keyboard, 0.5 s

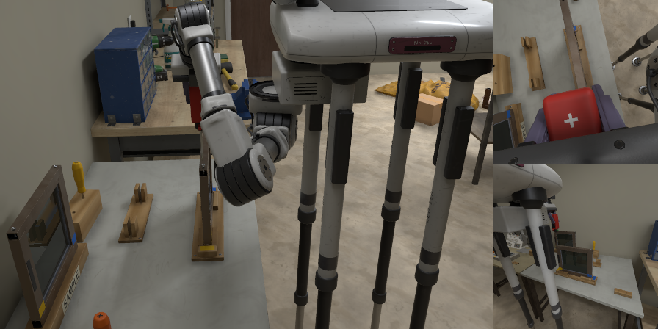R -122 394 1144, -3 91 42, 100 1 5, 42. Base. Camera 852, -1 45 89, 100 1 0

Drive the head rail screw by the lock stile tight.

> f12 s1 l1 x10
